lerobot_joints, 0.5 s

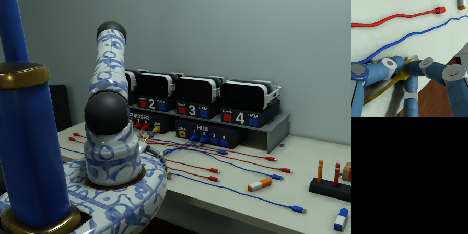R joints -39 57 13 123 114 -65 63, 345 73 26, 27 -77 -58, -71 -56 42, 7, tips 0 -15 145, 4 2 141, -12 9 146. Torso joints 574. Base. Camera -518 -651 612, 75 57 -33, 59 -81 -6
{"j1.pos": -38.7, "j2.pos": 56.6, "j3.pos": 12.7, "j4.pos": 122.9, "j5.pos": 114.4, "j6.pos": -64.6, "j7.pos": 62.7, "grip.pos": 5, "thumb_x.pos": 0.0, "thumb_y.pos": -14.8, "thumb_z.pos": 145.4, "index_x.pos": 4.5, "index_y.pos": 2.3, "index_z.pos": 141.4, "middle_x.pos": -11.9, "middle_y.pos": 9.5, "middle_z.pos": 145.9, "t1.pos": 573.7, "forward.pos": 0.0, "left.pos": 0.0, "turn_left.pos": 0.0}

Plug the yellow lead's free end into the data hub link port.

{"j1.pos": -38.5, "j2.pos": 55.7, "j3.pos": 12.9, "j4.pos": 123.3, "j5.pos": 114.8, "j6.pos": -65.0, "j7.pos": 62.2, "grip.pos": 0, "thumb_x.pos": 0.0, "thumb_y.pos": -12.2, "thumb_z.pos": 144.4, "index_x.pos": 8.9, "index_y.pos": 5.5, "index_z.pos": 143.8, "middle_x.pos": -11.3, "middle_y.pos": 2.1, "middle_z.pos": 144.0, "t1.pos": 573.8, "forward.pos": 0.0, "left.pos": 0.0, "turn_left.pos": 0.0}
